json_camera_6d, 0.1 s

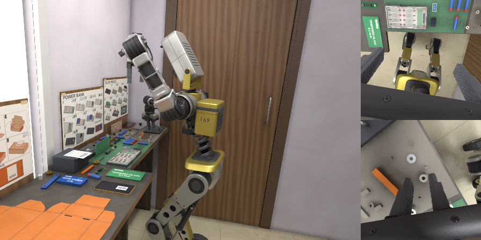R -203 63 1642, 3 92 39, 86 17 -47, 25. L -236 -211 1248, -7 97 23, 37 -19 91, 110. Base. Camera 515, 7 -97 -23
{"right": {"position": [-0.203, 0.063, 1.642], "rotation": [0.503, -0.351, 0.790, 0.864, 0.173, -0.473], "gripper": 0.025}, "left": {"position": [-0.236, -0.211, 1.248], "rotation": [-0.928, -0.148, 0.341, 0.365, -0.187, 0.912], "gripper": 0.110}, "base": [0.000, 0.000, 0.000]}

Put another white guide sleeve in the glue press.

{"right": {"position": [-0.204, 0.066, 1.637], "rotation": [0.507, -0.347, 0.789, 0.861, 0.173, -0.478], "gripper": 0.025}, "left": {"position": [-0.236, -0.211, 1.249], "rotation": [-0.928, -0.148, 0.341, 0.365, -0.187, 0.912], "gripper": 0.110}, "base": [0.000, 0.000, 0.000]}
